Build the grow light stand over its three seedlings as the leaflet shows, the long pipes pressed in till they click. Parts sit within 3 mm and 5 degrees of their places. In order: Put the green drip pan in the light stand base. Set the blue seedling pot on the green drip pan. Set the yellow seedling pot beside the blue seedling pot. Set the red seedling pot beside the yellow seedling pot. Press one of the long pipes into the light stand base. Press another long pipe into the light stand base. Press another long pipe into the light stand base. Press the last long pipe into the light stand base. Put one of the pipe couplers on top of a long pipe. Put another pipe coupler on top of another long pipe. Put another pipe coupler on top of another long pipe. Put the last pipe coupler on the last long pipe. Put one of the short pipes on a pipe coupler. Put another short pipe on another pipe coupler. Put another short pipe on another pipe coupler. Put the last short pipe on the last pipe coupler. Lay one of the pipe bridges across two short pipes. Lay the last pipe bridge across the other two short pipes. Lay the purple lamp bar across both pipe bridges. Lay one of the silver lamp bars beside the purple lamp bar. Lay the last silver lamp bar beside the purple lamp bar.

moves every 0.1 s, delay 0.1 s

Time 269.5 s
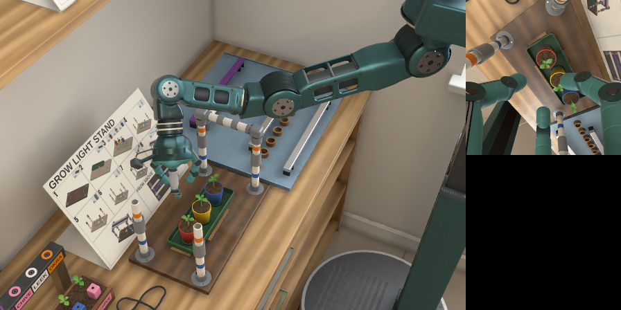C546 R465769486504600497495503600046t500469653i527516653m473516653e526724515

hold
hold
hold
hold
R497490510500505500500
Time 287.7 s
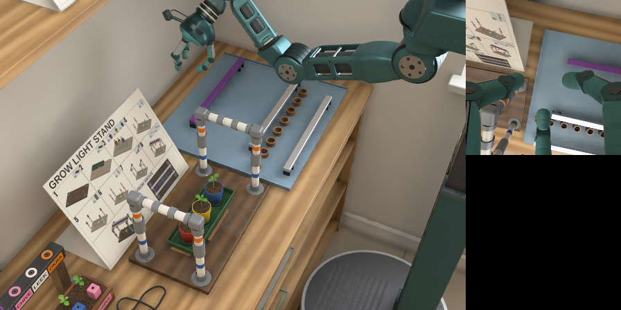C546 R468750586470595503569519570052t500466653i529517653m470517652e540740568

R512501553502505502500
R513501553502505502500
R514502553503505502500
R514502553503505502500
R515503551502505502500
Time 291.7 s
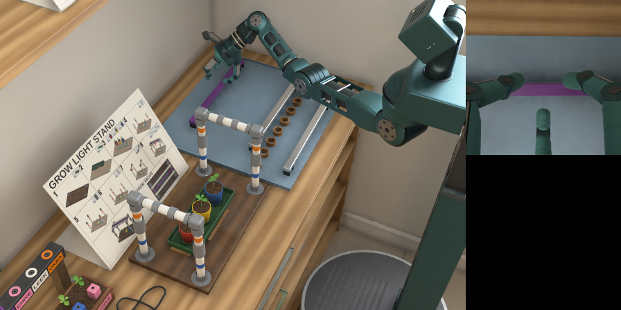C546 R485809646465592517579520558052t500466653i529517653m470517652e557776595

R500505500
hold
hold
hold
R500480499
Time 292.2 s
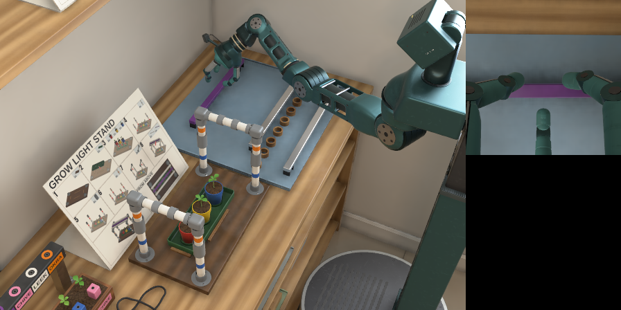C546 R485811646465592517579520558052t500466653i529517653m470517652e557779595

R500461499
R500465499
R500488499500501500500
hold
hold
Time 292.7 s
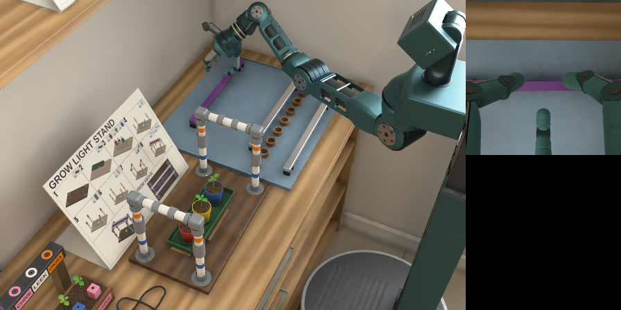C546 R485800645465592517580520557052t500466653i529517653m470517652e556773596

hold
hold
R501507500
R501515500
R501521500
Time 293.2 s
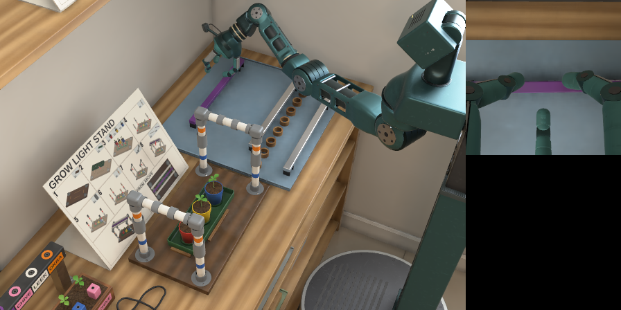C546 R485802645465592517580520557052t500466653i529517653m470517652e556774596

R500521500
R500522500
R500523500
R500523500
R500521500
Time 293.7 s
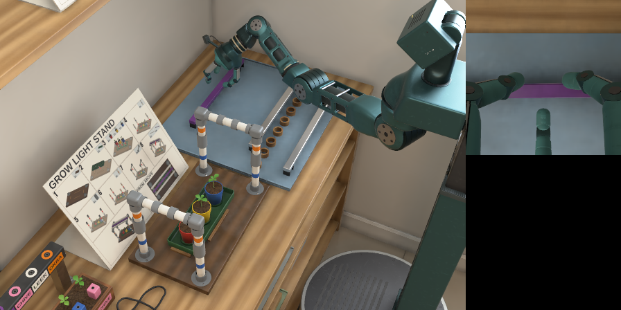C546 R485814646465592517580520557052t500466653i529517653m470517652e557781595

R500518500
R500516499
R500513499
R500510500
hold
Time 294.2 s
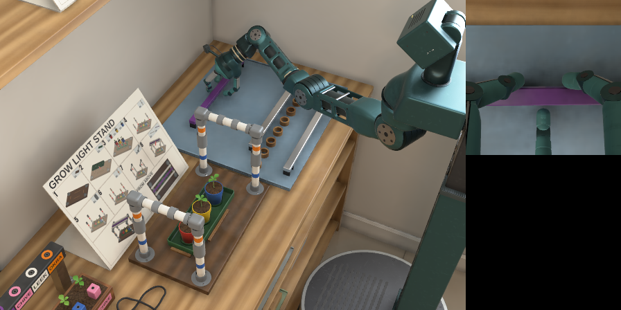C546 R485822645465592517580520557052t500466653i529517653m470517652e558786594

R500502500
hold
Rt500506500i495497500m505497500
Rt500511500i490494500m510494500
Rt500512500i489494500m510494500
Rt500502499i497498499m502499499
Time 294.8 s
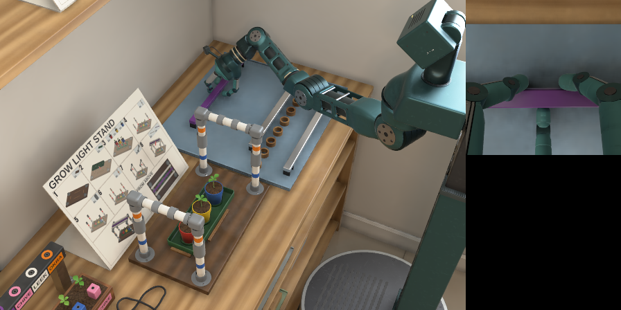C546 R485823645465592517580520557038t500473653i524514653m476514653e558786594

Rt500504498i494496497m506497497
Rt500504498i494497497m507496497
R500498500500499499500
R499494500499499497500t500503499i495497498m507496498
R499489501498500496500t500503499i495497498m508496497
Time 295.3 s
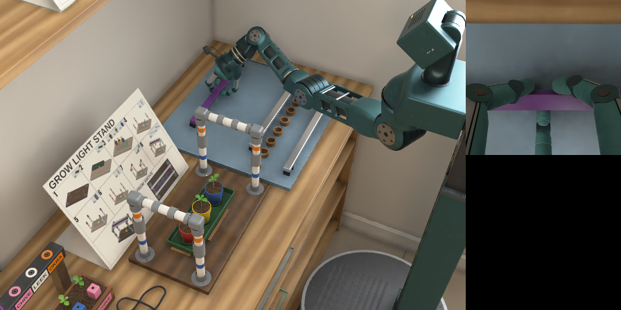C546 R485823645466592517580519558029t500479651i518510651m478513652e558785594

R499486501498500496500
R500484500t500503499m508495497
R500481499500500499500t500504499i495497498m509495497
R500485499i494497498m510494496
hold
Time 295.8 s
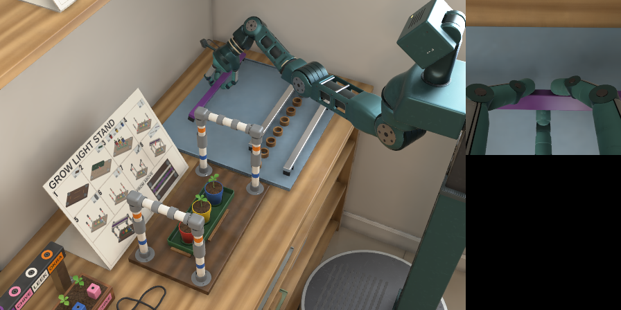C546 R485815646470594515580516557026t500480651i516509651m478513652e556775595

R500498500
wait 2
R500498500
R500495500e500495500
R500491500e500491500
R500486500e500486500
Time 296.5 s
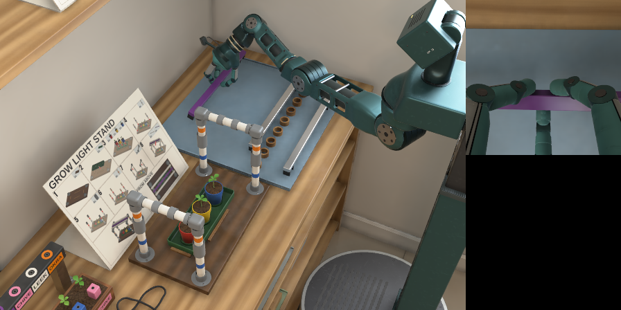C546 R485813646470594515580516557025t500481651i515509651m478513652e556773595

R501482500e500482500
R501477500e500478500
R500474499e500476500
R500471499e499474500
R500472499e500474500
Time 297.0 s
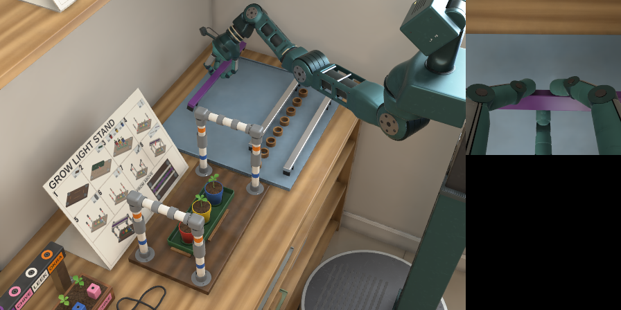C546 R485803646470594515581516557025t500481651i515509651m478513652e556764595

R500475500e500475500
R500476500e500476500
R500478500e500478500
R500479500e500479500
R501481500e500480500
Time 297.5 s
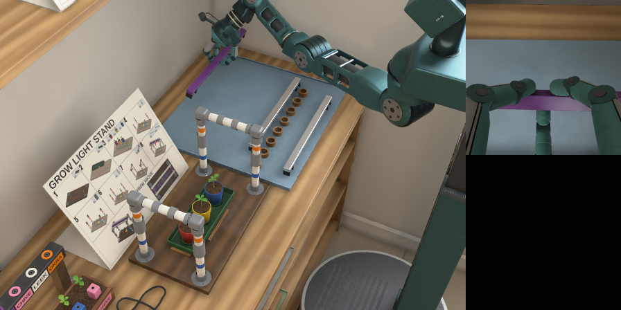C546 R485790646470594515580516557025t500481651i515509651m478513652e556751596

R500478500e500478500
R500478500e500478500
R500479499e500479500
R500478499e500479500
R500478500e500478500
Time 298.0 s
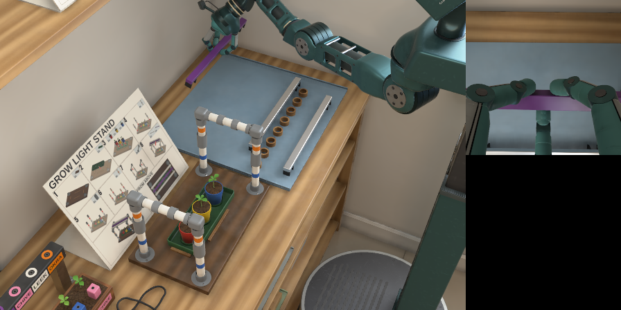C546 R485780646470594515580516557025t500481651i515509651m478513652e556740596

R500479500e500479500
R501478500e500479500
R501477500e500478500
R500477500e500477500
R500480499e500479500
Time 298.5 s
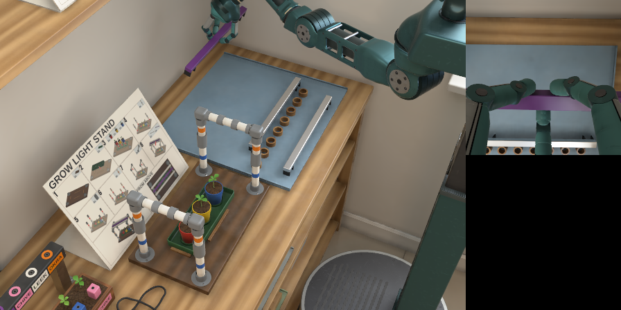C546 R485768646470594515580516557025t500481651i515509651m478513652e556729596

R500478499e500478500
R500477500e500477500
R500477500e500477500
R501477500e500478500
R500477500e500478500
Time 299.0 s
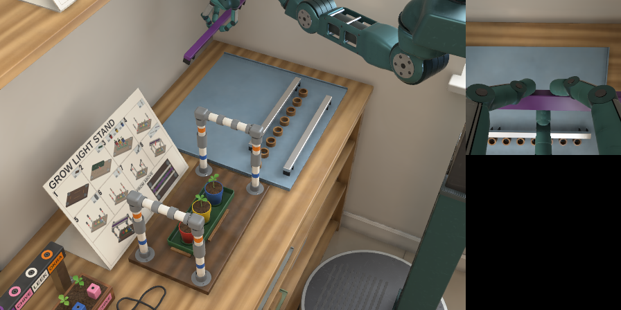C546 R485757646470594515580516557025t500481651i515509651m478513652e556718595

R500480500e500480500
R500483499e500482500
R500487499e500484499
R500491500
hold
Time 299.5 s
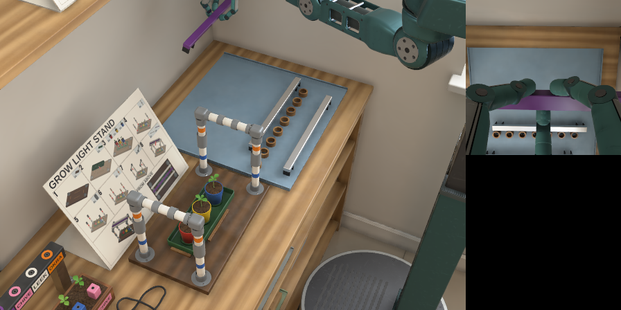C546 R485748646470594515580516557025t500481651i515509651m478513652e556708595

hold
hold
hold
hold
R492499486499500499500
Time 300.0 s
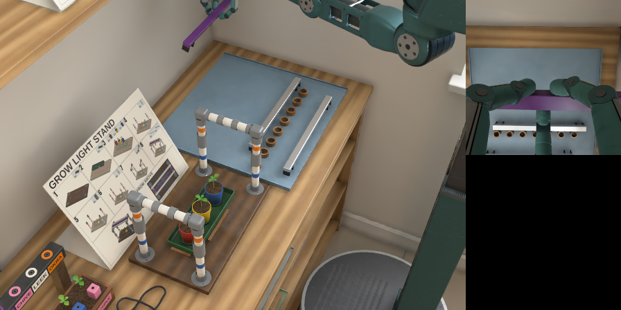C546 R485747646470594515580516557025t500481651i515509651m478513652e556707595

R483499472
R476500461499500498500
R475500457499500498500
R476499453499500498500
R478500451499500498500
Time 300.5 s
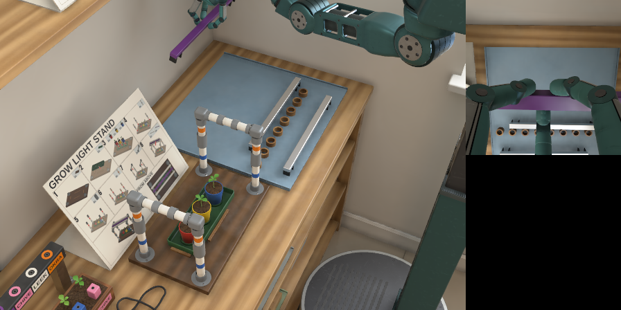C546 R475747630473595513581515557025t500481651i515509651m478513652e550715588

R479500450499499497500
R480500449498499497500
R482500447
R485501446498500498500
R487501446498500497500
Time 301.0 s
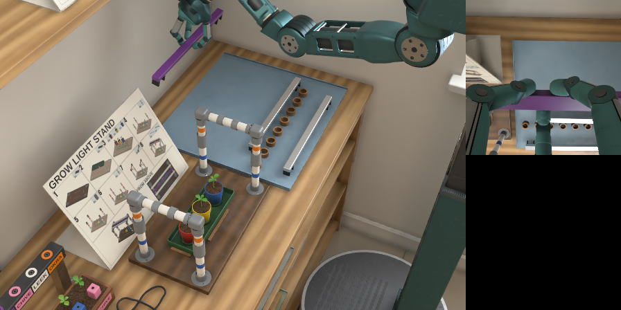C546 R465747603476597511581513557025t500481651i515509651m478513652e542723575

R489500446
R492500445499499498500
R495501444498499497500
R496501445498500497500
R498502445498500497500
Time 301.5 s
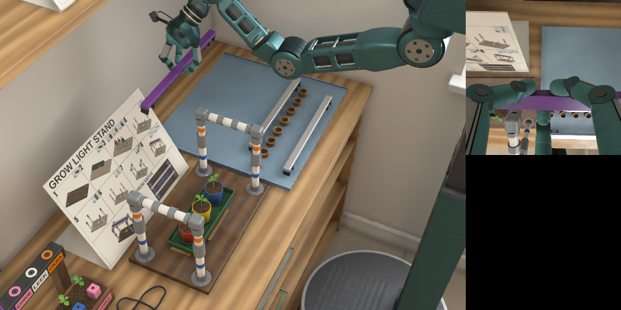C546 R461748575481598508581511557025t500481651i515509651m478513652e537730560

R501502444
R503502445499500498500
R506502445498500497500
R508503445498499497500
R510503446498499497500
